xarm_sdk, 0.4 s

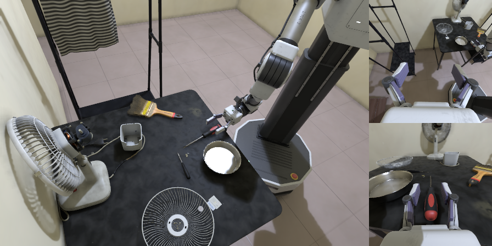R 427 -442 791, 80 -60 -7, -60 -80 0, 50. L 546 275 1194, 51 -69 -51, -81 -58 -2, 96. Camera 1068 -445 1533, -63 -12 -77, -30 95 10
right.set_servo_cartesian([426.9, -441.6, 790.9, -177.2, -85.8, -39.5])
right.set_gripper_position(444)
left.set_servo_cartesian([545.6, 274.7, 1193.7, -177.8, -59.3, -56.1])
left.set_gripper_position(850)

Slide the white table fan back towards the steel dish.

right.set_servo_cartesian([447.4, -459.4, 855.0, -113.5, -67.9, -105.5])
right.set_gripper_position(506)
left.set_servo_cartesian([545.6, 274.6, 1193.7, -177.7, -59.2, -56.2])
